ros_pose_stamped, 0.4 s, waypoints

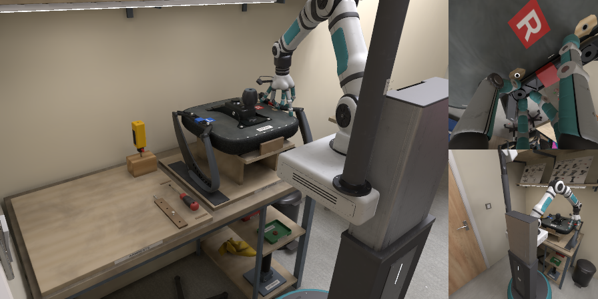R 586 -232 261, 0 -11 -99, -3 -99 11, 23, tips 0 -20 144, 98 -32 141, 12 15 146, -12 16 145, -89 -29 145. Base. Camera -426 854 791, 71 -54 -46, -60 -80 2
pose: {position: {x: 0.5855, y: -0.2321, z: 0.2610}, orientation: {x: 0.998, y: -0.014, z: 0.000, w: 0.053}}
gripper: {position: 0.0233}
thumb: {thumb_x: 0.0000, thumb_y: -0.0200, thumb_z: 0.1444}
index: {index_x: 0.0980, index_y: -0.0320, index_z: 0.1413}
middle: {middle_x: 0.0119, middle_y: 0.0151, middle_z: 0.1455}
ring: {ring_x: -0.0121, ring_y: 0.0156, ring_z: 0.1454}
little: {little_x: -0.0895, little_y: -0.0293, little_z: 0.1452}
base: {forward: 0.0000, left: 0.0000, turn_left: 0.000}

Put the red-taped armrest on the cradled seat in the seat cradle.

pose: {position: {x: 0.5858, y: -0.2331, z: 0.2624}, orientation: {x: 0.999, y: -0.010, z: 0.001, w: 0.052}}
gripper: {position: 0.0106}
thumb: {thumb_x: 0.0000, thumb_y: -0.0210, thumb_z: 0.1444}
index: {index_x: 0.0990, index_y: -0.0320, index_z: 0.1413}
middle: {middle_x: 0.0124, middle_y: 0.0147, middle_z: 0.1456}
ring: {ring_x: -0.0125, ring_y: 0.0152, ring_z: 0.1454}
little: {little_x: -0.0893, little_y: -0.0293, little_z: 0.1453}
base: {forward: 0.0001, left: 0.0002, turn_left: 0.000}
